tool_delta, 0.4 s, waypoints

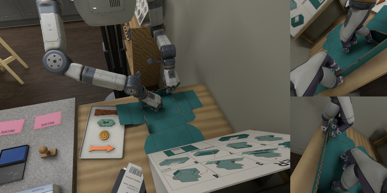R 55 731 461, 0 100 0, 100 1 -6, 47, tips 13 7 124, 15 93 125, 6 44 73, -10 40 65, -21 39 59. L 140 698 549, 1 100 -1, -25 1 97, 2, tips 13 -32 124, 16 -53 125, 6 -43 69, -10 -41 62, -21 -40 56. Base. Camera 747, 1 81 59, 100 -2 0

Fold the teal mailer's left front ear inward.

R495482522506500503501t502497500i501496500m500500499r500500500l500500500 L513499501500501502498t501494499i501504499m500499500r500500499l500500500 B500500500
